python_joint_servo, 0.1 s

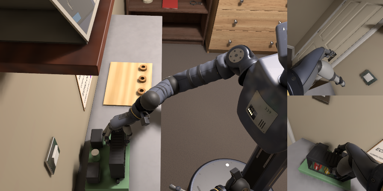R joints 49 25 -35 105 21 -91 65, 633 -142 170, 23 27 -94, 92 -37 12, 48, tips 15 15 124, 24 78 125, 6 77 125, -10 43 56, -22 42 51. L joints 21 30 -19 133 -15 -61 125, 573 202 315, 84 -54 -2, -53 -84 -13, 96, tips 15 12 123, 21 -106 124, 4 -106 125, -13 -107 122, -28 -104 102. Torso joints 690. Camera 760 470 1156, -24 -61 -75, -94 35 0
right.servo_j([0.849, 0.433, -0.612, 1.825, 0.358, -1.590, 1.129])
right.gripper.move(0.048)
right.move_thumb(0.015, 0.015, 0.124)
right.move_index(0.024, 0.078, 0.125)
right.move_middle(0.006, 0.077, 0.125)
right.move_ring(-0.010, 0.043, 0.056)
right.move_little(-0.022, 0.042, 0.051)
left.servo_j([0.360, 0.531, -0.327, 2.325, -0.262, -1.072, 2.176])
left.gripper.move(0.096)
left.move_thumb(0.015, 0.012, 0.123)
left.move_index(0.021, -0.106, 0.124)
left.move_middle(0.004, -0.106, 0.125)
left.move_ring(-0.013, -0.107, 0.122)
left.move_little(-0.028, -0.104, 0.102)
torso.move(0.690)

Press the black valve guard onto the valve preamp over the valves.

right.servo_j([0.821, 0.432, -0.622, 1.803, 0.344, -1.560, 1.131])
right.gripper.move(0.033)
right.move_thumb(0.021, 0.065, 0.104)
right.move_index(0.021, 0.051, 0.118)
right.move_middle(0.005, 0.053, 0.117)
right.move_ring(-0.011, 0.043, 0.056)
right.move_little(-0.021, 0.041, 0.051)
left.servo_j([0.367, 0.528, -0.331, 2.314, -0.261, -1.069, 2.175])
